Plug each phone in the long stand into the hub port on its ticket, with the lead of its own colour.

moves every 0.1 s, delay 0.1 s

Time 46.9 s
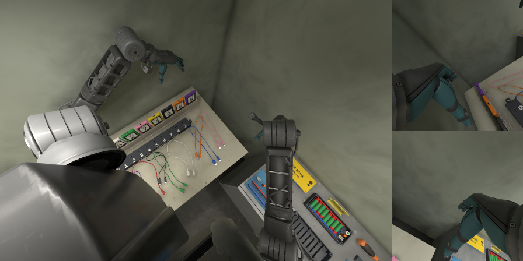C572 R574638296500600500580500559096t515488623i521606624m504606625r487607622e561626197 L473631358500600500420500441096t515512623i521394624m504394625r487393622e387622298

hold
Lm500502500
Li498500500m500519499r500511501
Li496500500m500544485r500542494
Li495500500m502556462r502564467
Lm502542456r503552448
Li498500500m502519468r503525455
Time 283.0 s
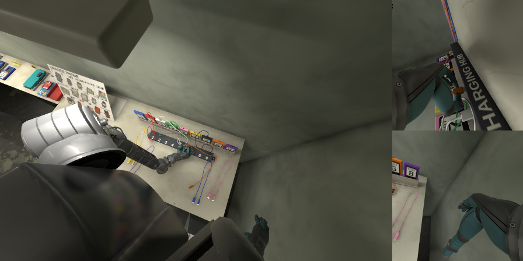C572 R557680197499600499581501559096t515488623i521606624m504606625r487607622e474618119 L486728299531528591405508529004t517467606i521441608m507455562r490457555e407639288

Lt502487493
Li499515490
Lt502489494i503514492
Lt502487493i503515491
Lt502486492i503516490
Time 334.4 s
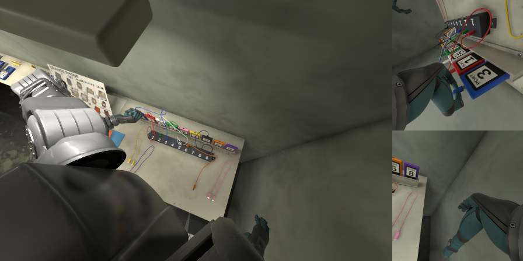C572 R557679197499600499581501559096t515488623i521606624m504606625r487607622e474618119 L407700349537522590408492539000t518465606i519444608m507455563r490457556e377595315

hold
hold
hold
hold
hold
hold
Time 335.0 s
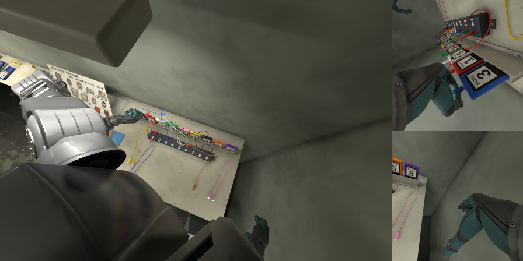C572 R557679197499600499581501559096t515488623i521606624m504606625r487607622e474618119 L407700349537523590408492539000t518465606i519444608m507455563r490457556e377595315

L499502500499500500500t502483489i503516490
L498503500499500498500
L497503500499501496500
L497504499500503494500t503483489
L496504499499504495500
L497503499496505499500
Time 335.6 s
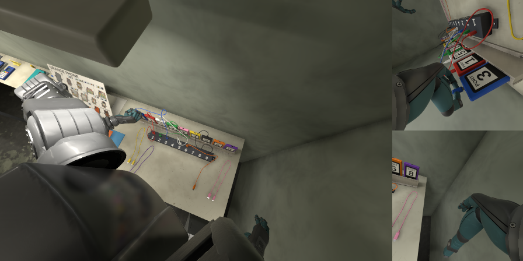C572 R557679197499600499581501559096t515488623i521606624m504606625r487607622e474618119 L407700349541521589409499542000t516464605i519443608m507455563r490457556e378599313

L498503501493502502500
L498503502492496504500
L498503501492490504500
L498503500496486503500
L498503499500485501500
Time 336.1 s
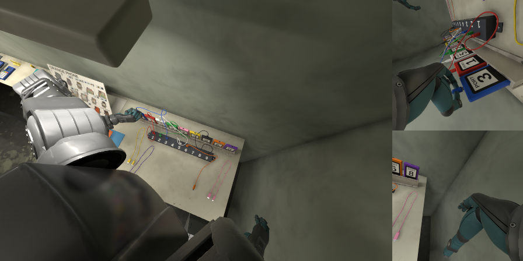C572 R557679197499600499581501559096t515488623i521606624m504606625r487607622e474618119 L406701350535532588407501536000t515464605i519443608m507455563r490457556e378594316

L497504498505488499500
L497504498508493499500
L497503497508500499500
L496503498505506500500t506484491i503517490
L496503500500508501500
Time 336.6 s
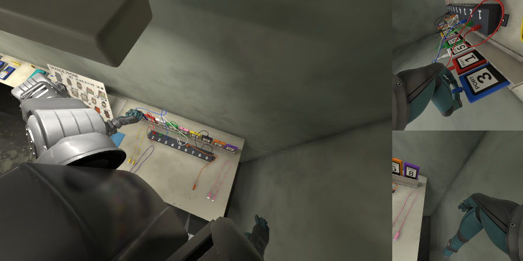C572 R557679197499600499581501559096t515488623i521606624m504606625r487607622e474618119 L406701349525523594403501525000t515464605i519443608m507455563r490457556e377598312

L497503501497507501500
L498503501497504501500
hold
hold
hold
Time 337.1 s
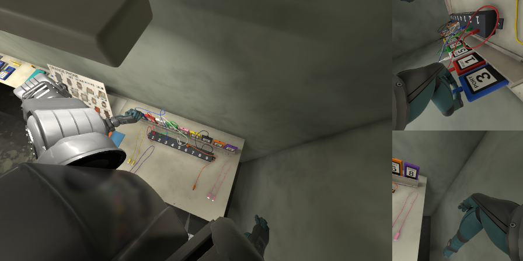C572 R557679197499600499581501559096t515488623i521606624m504606625r487607622e474618119 L406701350532526591406501533000t517464606i518443608m507455563r490457556e377597314

hold
L499502500500499501500
L499503500498497502500
hold
L498503499501503500500
L498504498503505499500
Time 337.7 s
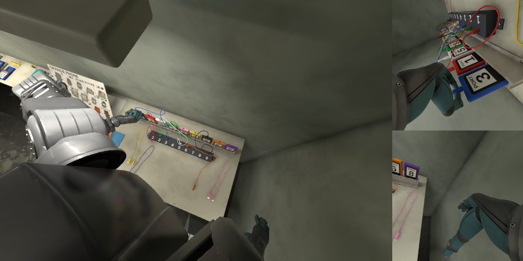C572 R557679197499600499581501559096t515488623i521606624m504606625r487607622e474618119 L406701350531527591405500532000t517464606i518443608m507455563r490457556e377597314

L498503499502502499500
L498503499500498500500
L498503499499498501500
hold
hold
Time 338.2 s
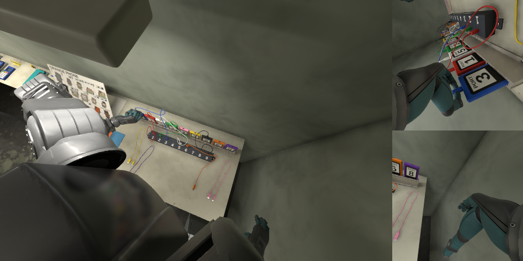C572 R557679197499600499581501559096t515488623i521606624m504606625r487607622e474618119 L406701350532526591406501533000t517464606i518443608m507455563r490457556e377598313

L499500500t502489494i502511494
L499500502t500498499i500502499
Lt500502500i500499500
L499500502t500504502i500497500
L499499500t500507500i499492499m500501502r500501502
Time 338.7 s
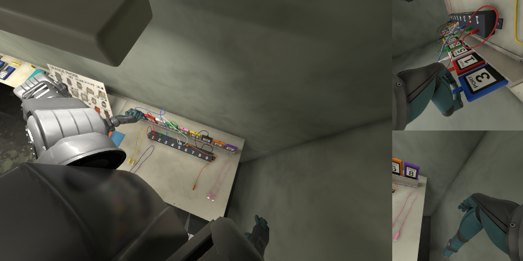C572 R557679197499600499581501559096t515488623i521606624m504606625r487607622e474618119 L406701350532526591406500533003t517466606i518441609m507455563r490457556e377597314

L499498500t500508501i499492499m500501505r500501505
L500498499t500504499i499493499m500501506r500503507
Li500498500m500500506r500502507
L500500500i500501500m500500506r500501505
Lt500499500m500501505r500500503
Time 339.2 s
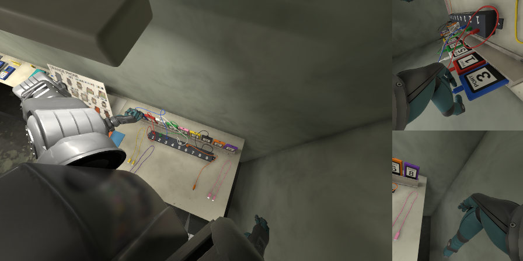C572 R557679197499600499581501559096t515488623i521606624m504606625r487607622e474618119 L406701350532526591406500533013t517472606i517433608m507456570r490460564e377597314

hold
Lm500500502r500500501
L500500499
L499499496
L497497492
L497496486499500501500
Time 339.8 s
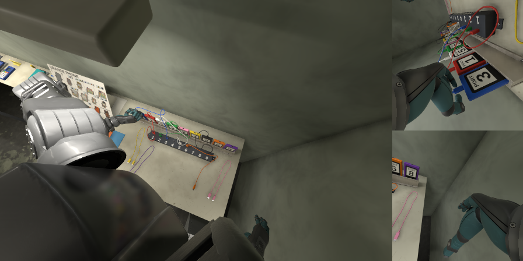C572 R557679197499600499581501559096t515488623i521606624m504606625r487607622e474618119 L405700349532526591406500533011t517471606i517434608m507456574r490460566e377596314

L498496480496500502500
L501496477491500503500
L505496477486501504500
L511497474483501505500
L516499470482501506500
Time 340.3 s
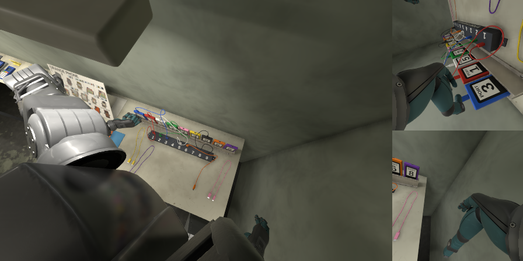C572 R557679197499600499581501559096t515488623i521606624m504606625r487607622e474618119 L406698338530541586406500533011t517471606i517434608m507456574r490460566e378587320

L521501465482501506500
L526502463482501506500
L531504461483501506500
L533506460484501505500
L535507461485501504500
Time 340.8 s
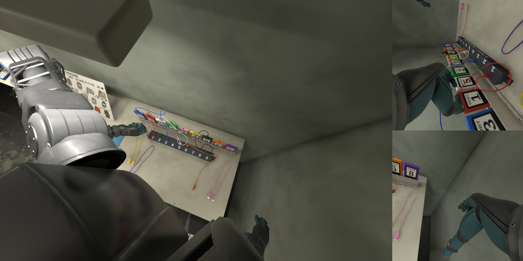C572 R557679197499600499581501559096t515488623i521606624m504606625r487607622e474618119 L418700319525568569406500534011t517471606i517434608m507456574r490460566e382581326

L536508461486500504500
L537508462487500504500
L537509462487501504500e499514494
L538510464488501504500
L538510465489501504500
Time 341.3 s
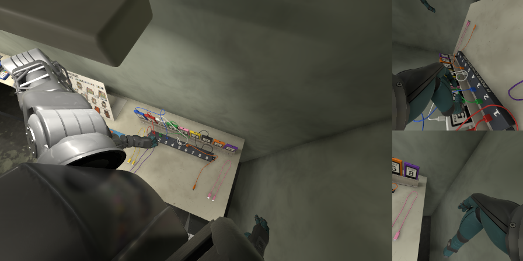C572 R557679197499600499581501559096t515488623i521606624m504606625r487607622e474618119 L437705298520584551406501535011t517471606i517434608m507456574r490460566e381587323

L538511463489501503500
L538511464489501503500
L538512465489500504500
L538512466489500504500
L539513465489500503500
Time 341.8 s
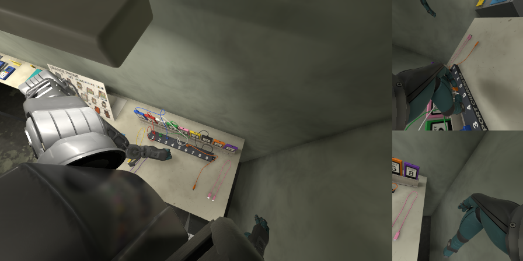C572 R557680197499600499581501559096t515488623i521606624m504606625r487607622e474618119 L456711279515593534406502535011t517471606i517434608m507456574r490460566e380602314

L539514466489501503500
L539514466489501503500
L539515467489501504500
L539516467488500504500
L539518468488500504500
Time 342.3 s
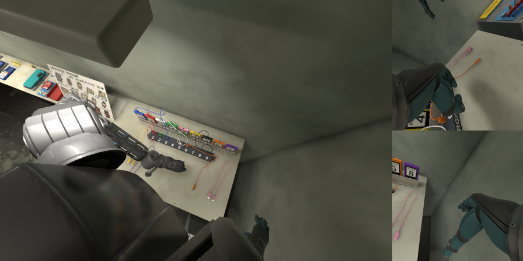C572 R557680197499600499581501559096t515488623i521606624m504606625r487607622e474618119 L477718261509598515407503536011t517471606i517434608m507456574r490460566e392621307

L537519468487500504500
L537521469487501505500
L535524472487501504500
L532525476489500503500
L520523482493500502500
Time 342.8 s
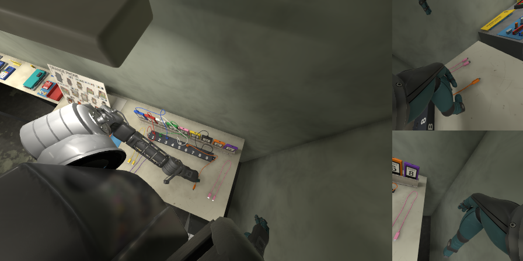C572 R557680197499600499581501559096t515488623i521606624m504606625r487607622e474618119 L495730244503600494407505537011t517471606i517434608m507456574r490460566e413635303

L511517490
L503511497
hold
hold
L500500500
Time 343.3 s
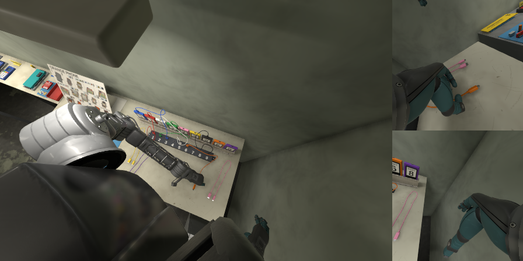C572 R557680197499600499581501559096t515488623i521606624m504606625r487607622e474618119 L500736240501599490407505537011t517471606i517434608m507456574r490460566e417638301

hold
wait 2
L497502494
L495505488500501501500e501503494
L493512483e503506489
L494517484500502500500t501496500i501505500
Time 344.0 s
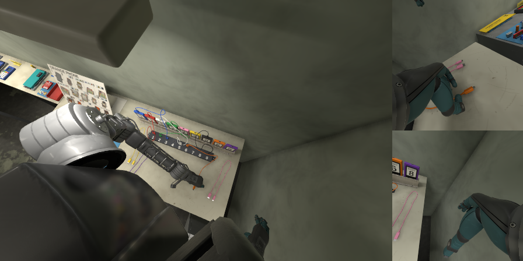C572 R557680197499600499581501559096t515488623i521606624m504606625r487607622e474618119 L498738236500599490407504538011t517471606i517434608m507456574r490460566e418639298

L494517487
L497512494
L500506500t500498500i500505500
L500502501t500498500i500505500
Li500505500
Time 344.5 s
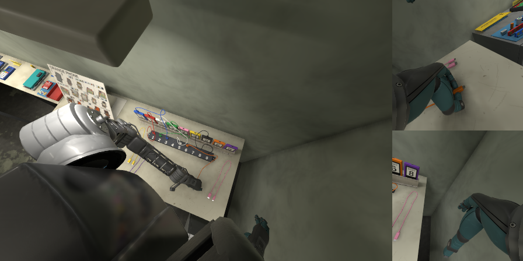C572 R557679197499600499581501559096t515488623i521606624m504606625r487607622e474618119 L496743233500599489408505539003t518467606i518441608m507456574r490460566e419641294

Li500502500
Li500501499
Lt500497499i501503498m500500497r500500497
Lt500496498i501504497
Lt500496498i501506497m500500497r500500497
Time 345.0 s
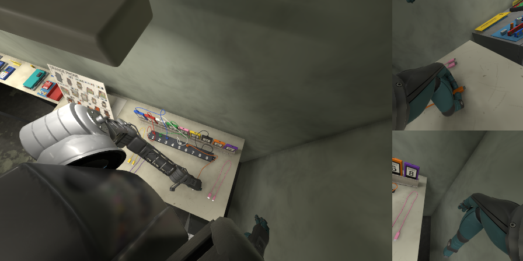C572 R557679197499600499581501559096t515488623i521606624m504606625r487607622e474618119 L496743233500599489408504539001t518466605i519443607m507456572r490459564e419641294

Lt500496499i501506498m500500497r500500497
Lm500500497
L501500501t500494498i501507497m500500497r500500497
L501496501t501489495i502511494m500500497r500499497
L501490501501500500500t502486493i503514492m500500497
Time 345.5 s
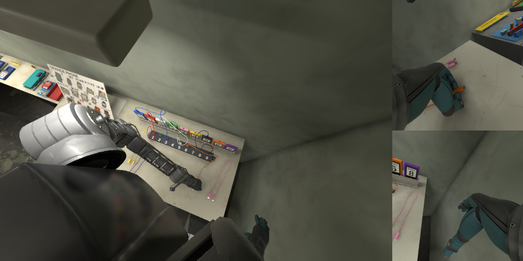C572 R557679197499600499581501559096t515488623i521606624m504606625r487607622e474618119 L497743233500599489408504539001t518466606i519444608m507456568r490459559e419641294

L501480502504500499500t502486492m500500497r500499498
L501473502507500497500t502485492i503515491m500500497r500499498
L503468503512500495500r500499498
L504467505515499494500m500499498
L507467508517499493500
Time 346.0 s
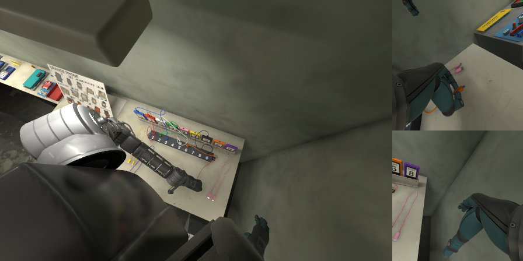C572 R557679197499600499581501559096t515488623i521606624m504606625r487607622e474618119 L498729235507600505408504539000t518465605i519444608m507456564r490458556e410639293

L508469511518499492500
L509471513518499492500
L510473514517499493500e494499495
L512475517517500493500
L513477519518500492500
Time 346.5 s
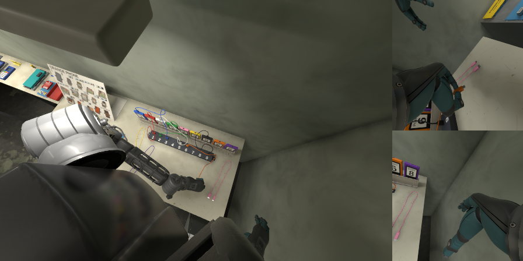C572 R557679197499600499581501559096t515488623i521606624m504606625r487607622e474618119 L504714244519592534408505539000t518465605i519444608m507455563r490457556e405637290

L513479519518499493500
L514480520518499493500
L516481523517500493500
L516483525517500492500
L516485526518499492500
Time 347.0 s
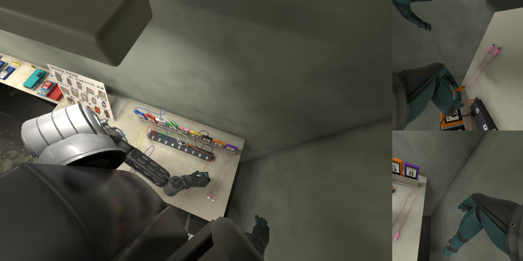C572 R557679197499600499581501559096t515488623i521606624m504606625r487607622e474618119 L512703256530574561408505539000t518465605i519444608m507455563r490457556e406638288

L517487526518499493500
L517488528517499493500
L518490529517500493500
L517492529518500493500e514503508
L518494529518499492500
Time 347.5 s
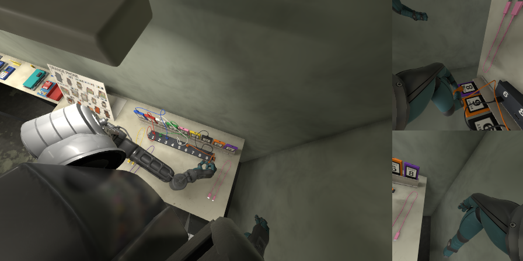C572 R557679197499600499581501559096t515488623i521606624m504606625r487607622e474618119 L521696271537547580408505540000t518465605i519444608m507455563r490457556e411640290

L518495530517499492500
L517497530517499493500
L517499530517500493500
L517500531516500493500
L518502534512500495500
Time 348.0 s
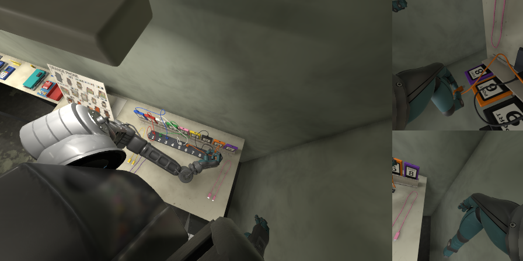C572 R557679197499600499581501559096t515488623i521606624m504606625r487607622e474618119 L530694287540516590409505540000t518465605i519444608m507455563r490457556e419641293

L519503536507499497500
L516503530503499499500
L510502521501500500500
L504502510
L501502505
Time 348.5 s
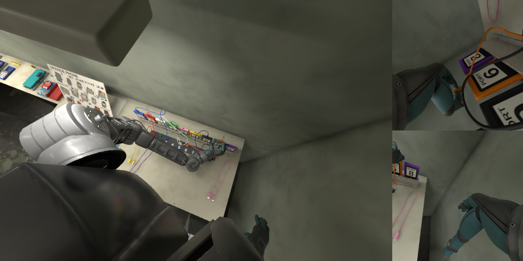C572 R557679197499600499581501559096t515488623i521606624m504606625r487607622e474618119 L537695300540508591409505540000t518465605i519444608m507455563r490457556e425641297

L501501501t501486493r500499499
hold
hold
hold
L499502499502504503500
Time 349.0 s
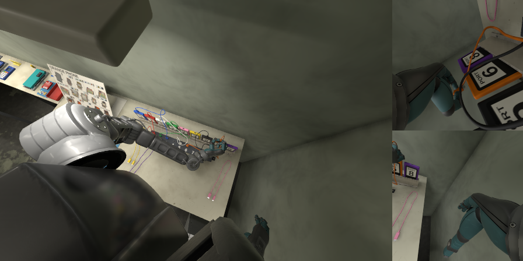C572 R557679197499600499581501559096t515488623i521606624m504606625r487607622e474618119 L537695300540508591409505540000t518465605i519444608m507455563r490457555e425641298

L498504499505508505500
L498505500504507504500
L500505500
L500505499500501501500
L499505499
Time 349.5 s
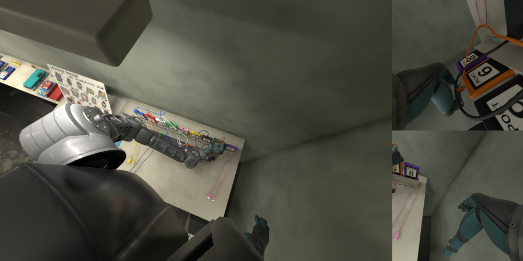C572 R557679197499600499581501559096t515488623i521606624m504606625r487607622e474618119 L537697299547506588412498547000t518465605i519444608m507455563r490457555e424640300

hold
hold
L499502500
hold
hold
L499503500500501499500t502483491i504517489
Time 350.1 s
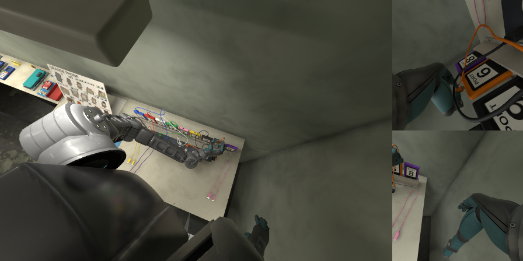C572 R557679197499600499581501559096t515488623i521606624m504606625r487607622e474618119 L537698299547507588412498548000t517465605i518444608m507455563r490457555e425640300

L498504500498505498500
L497505500498508498500i504518488
L495505501499510497500
L496505501499511498500
L497504502496512501500
